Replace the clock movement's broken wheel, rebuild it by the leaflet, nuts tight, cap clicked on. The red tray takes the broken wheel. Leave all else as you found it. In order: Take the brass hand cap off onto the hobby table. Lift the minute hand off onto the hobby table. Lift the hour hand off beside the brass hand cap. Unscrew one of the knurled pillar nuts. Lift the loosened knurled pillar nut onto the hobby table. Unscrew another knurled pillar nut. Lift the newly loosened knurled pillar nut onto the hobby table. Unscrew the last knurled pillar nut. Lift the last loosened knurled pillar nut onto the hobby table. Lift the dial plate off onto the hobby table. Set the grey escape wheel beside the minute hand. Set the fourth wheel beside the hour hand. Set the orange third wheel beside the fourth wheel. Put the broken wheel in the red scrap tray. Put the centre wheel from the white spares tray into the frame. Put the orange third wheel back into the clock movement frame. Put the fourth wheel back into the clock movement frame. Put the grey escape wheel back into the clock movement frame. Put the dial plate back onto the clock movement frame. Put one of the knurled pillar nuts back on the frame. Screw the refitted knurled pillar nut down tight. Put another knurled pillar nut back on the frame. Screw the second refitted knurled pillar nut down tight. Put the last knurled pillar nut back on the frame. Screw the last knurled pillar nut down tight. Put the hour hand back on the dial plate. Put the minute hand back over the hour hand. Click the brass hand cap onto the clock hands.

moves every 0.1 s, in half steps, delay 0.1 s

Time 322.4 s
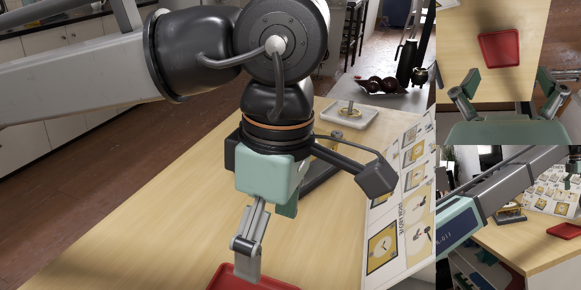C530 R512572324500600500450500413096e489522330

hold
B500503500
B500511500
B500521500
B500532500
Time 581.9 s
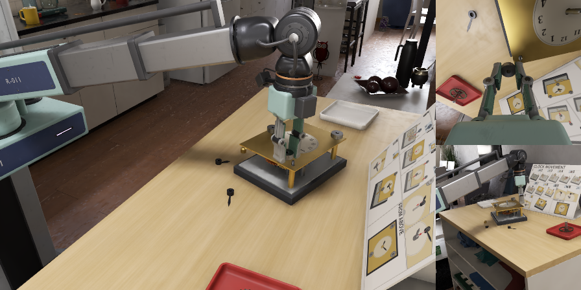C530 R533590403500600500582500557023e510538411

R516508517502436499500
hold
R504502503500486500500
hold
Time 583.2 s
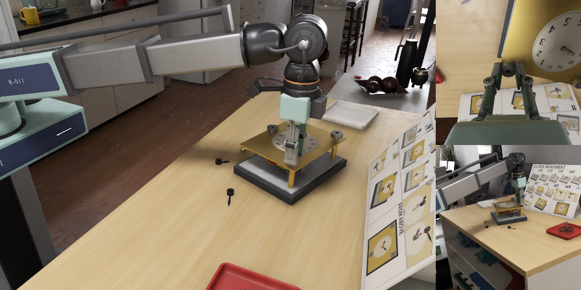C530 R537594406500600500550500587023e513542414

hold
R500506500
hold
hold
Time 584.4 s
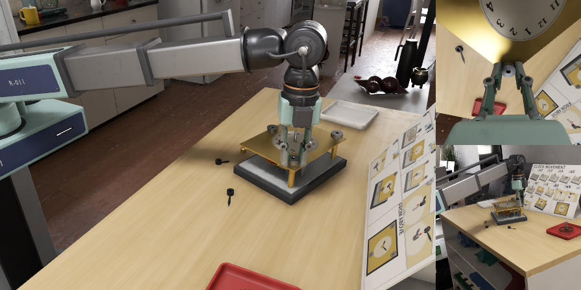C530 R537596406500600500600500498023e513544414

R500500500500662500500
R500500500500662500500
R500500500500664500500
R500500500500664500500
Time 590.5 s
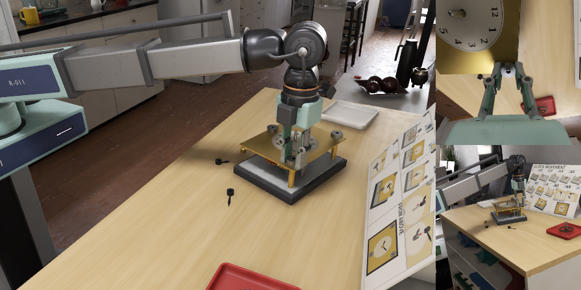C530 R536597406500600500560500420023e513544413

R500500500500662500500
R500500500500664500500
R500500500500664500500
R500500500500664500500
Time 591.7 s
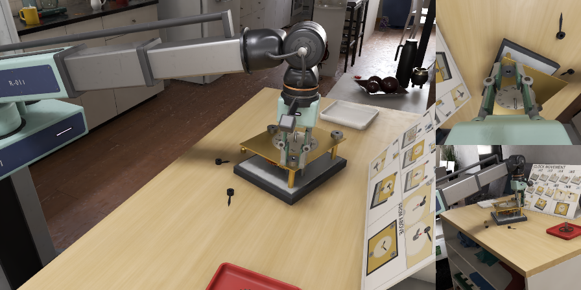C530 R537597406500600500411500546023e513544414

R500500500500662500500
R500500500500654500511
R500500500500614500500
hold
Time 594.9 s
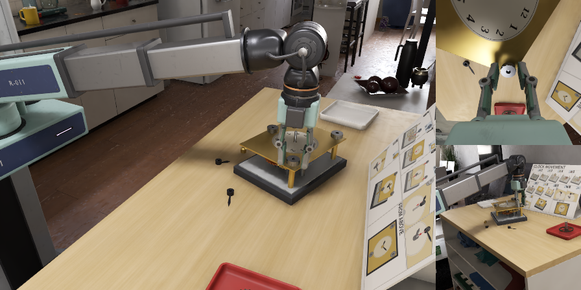C530 R537597406500600500594500465034e513544413

hold
hold
hold
hold
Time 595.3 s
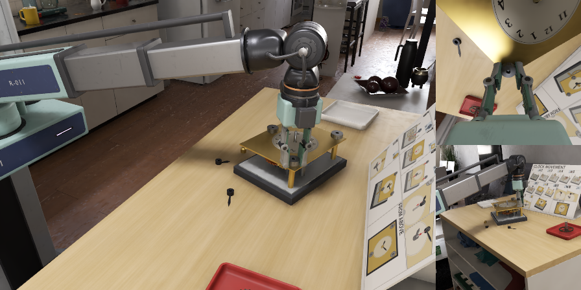C530 R537597406500600500599500514023e513544414

R500500500500508500500
R500500500500550500500
R500500500500598500500
R500500500500634500500
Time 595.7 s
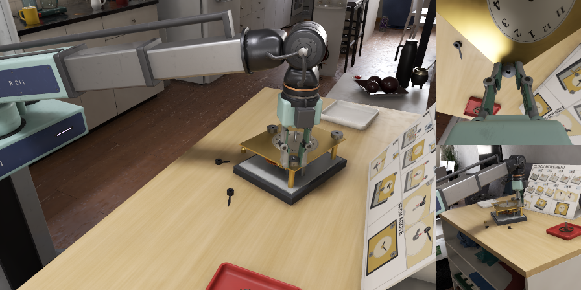C530 R537597406500600500600500501023e513544414

R500500500500652500500
R500500500500658500500
R500500500500662500500
R500500500500662500500
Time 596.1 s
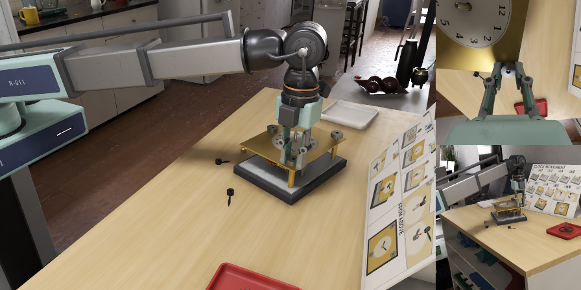C530 R537597406500600500569500427023e513544413

R500500500500664500500
R500500500500664500500
R500500500500664500500
R500500500500662500500
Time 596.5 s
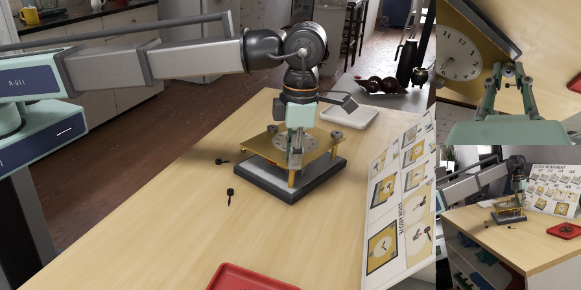C530 R537597406500600500497500400023e513544414

R500500500500662500500
R500500500500662500500
R500500500500662500500
R500500500500662500500
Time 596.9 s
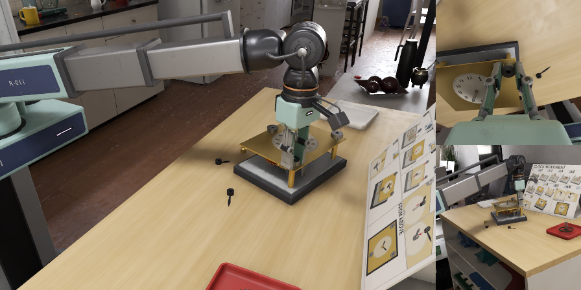C530 R537597406500600500414500449023e513544414

R500500500500664500500
R500500500500664500500
R500500500500664500500
R500500500500662500500
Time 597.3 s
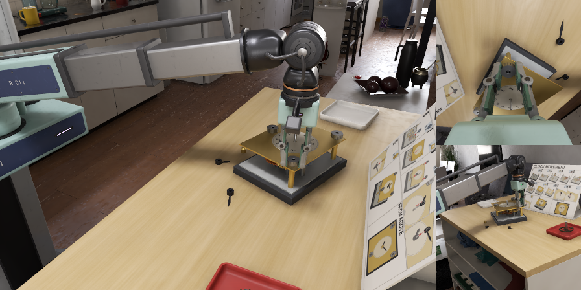C530 R537597406500600500407500536023e513544414

R500500500500662500500
R500500500500662500500
R500500500500656500511
R500500500500614500500
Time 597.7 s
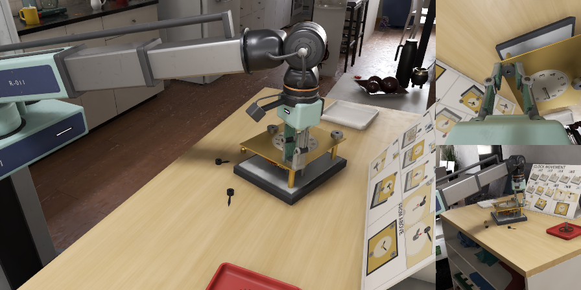C530 R537597406500600500470500595023e513544414

hold
hold
hold
hold
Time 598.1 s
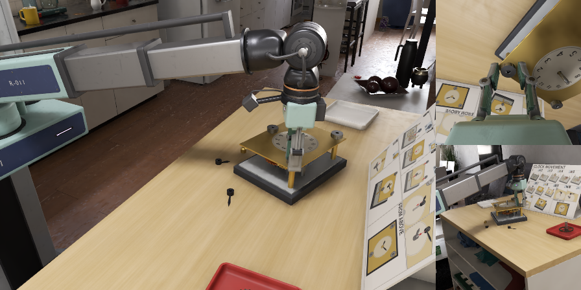C530 R537597406500600500508500600034e513544414

R500500500500502500500
hold
hold
hold
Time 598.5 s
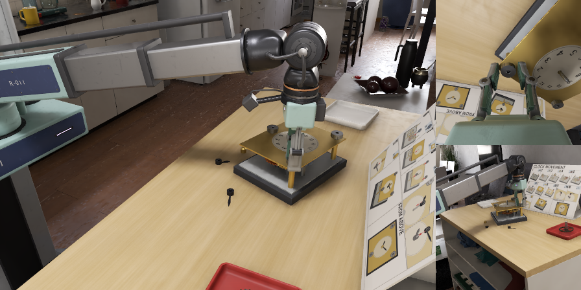C530 R537597406500600500509500600034e513544414

R500500500500452500500
R500500500500406500500
R500500500500368500500
R500500500500354500500
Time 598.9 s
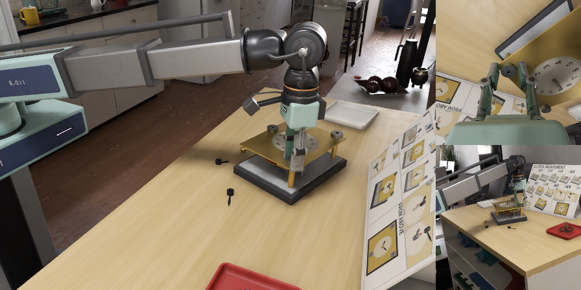C530 R537597406500600500480500598034e513544414

R500500500500348500500
R500500500500348500500
R500500500500348500500
R500500500500348500500
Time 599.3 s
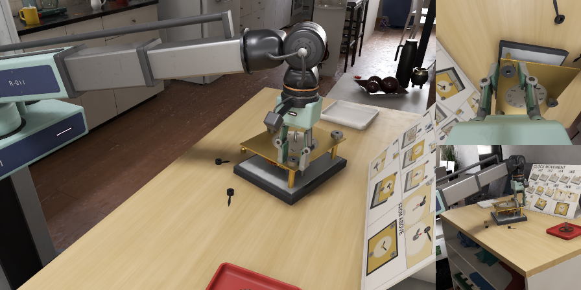C530 R537597406500600500414500551034e513544414

R500500500500346500500
R500500500500346500500
R500500500500346500500
R500500500500346500500
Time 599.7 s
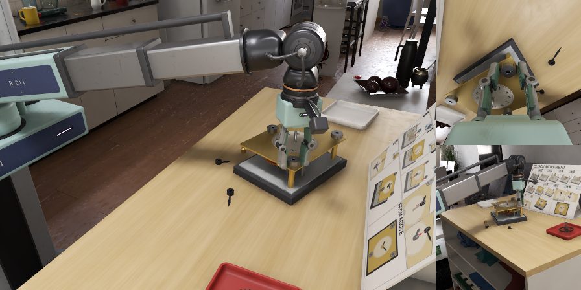C530 R537597406500600500405500469034e513544414

R500500500500346500500
R500500500500348500500
R500500500500348500500
R500500500498348501500
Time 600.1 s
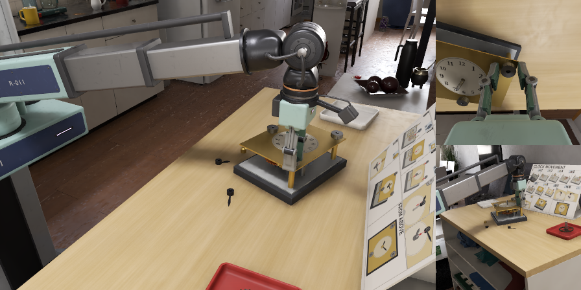C530 R536597406500600500460500408034e513544414

R500500500498346501500
R500500500500346500500
R500500500500346500500
R500500500500346500500
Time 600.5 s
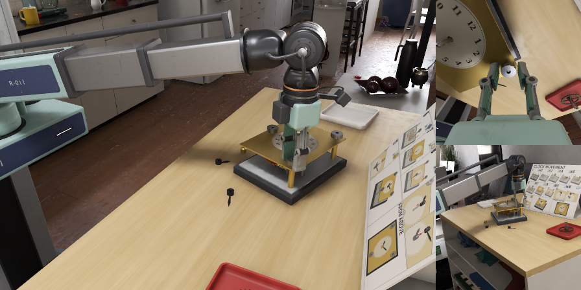C530 R537597406500600500542500409034e513544414

R500500500500346500500
R500500500500348500500
R500500500500348500500
R500500500500348500500
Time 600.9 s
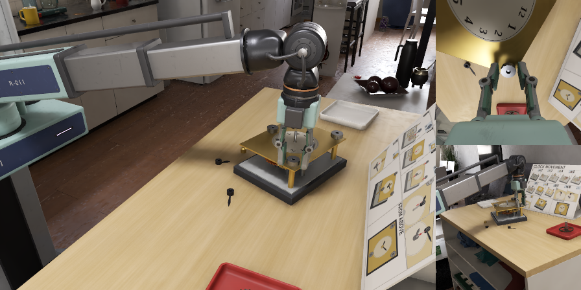C530 R537597406500600500596500471034e513544414

R500500500500346500500
R500500500500354500466
R500500500500394500500
R500500500500440500500
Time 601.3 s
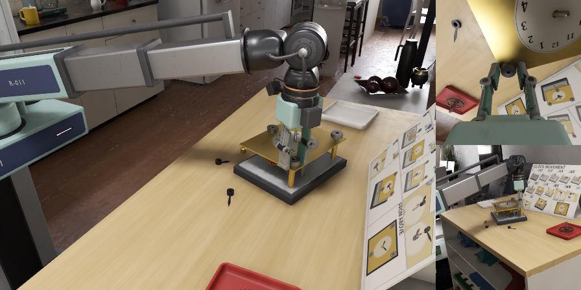C530 R537597406500600500590500543032e513544413

R500500500500474500500
R500500500500500500500
R500500500500546500500
R500500500500598500500
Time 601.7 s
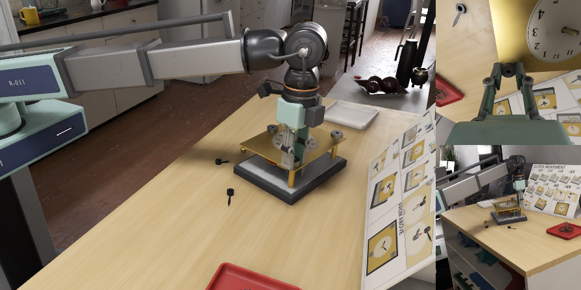C530 R537597406500600500578500563024e513544414

R500500500500636500500
R500500500500654500500
R500500500500658500500
R500500500500662500500
